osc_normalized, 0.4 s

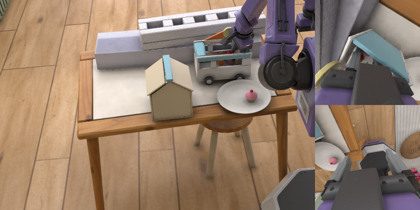R 422 43 677, 0 0 -100, 0 -100 0, 94. L 551 273 578, 33 7 -94, -88 -34 -34, 34. Camera -974 560 1655, 76 3 -65, -4 -100 -8

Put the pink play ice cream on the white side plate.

[0.000, 0.000, 0.000, 0.000, 0.000, 0.000, -1.00, -0.053, 0.020, 0.189, 0.000, 0.000, 0.000, 0.33]
